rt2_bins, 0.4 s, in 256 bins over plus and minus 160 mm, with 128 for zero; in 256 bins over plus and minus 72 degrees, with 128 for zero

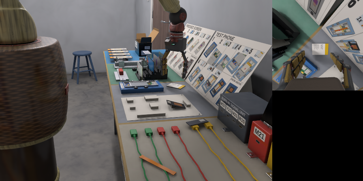R 686 246 868, -2 0 -100, 78 -63 -1, 96. Camera 377 -912 1217, 10 93 -35, 99 -10 0

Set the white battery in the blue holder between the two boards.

0 137 128 115 128 128 125 70
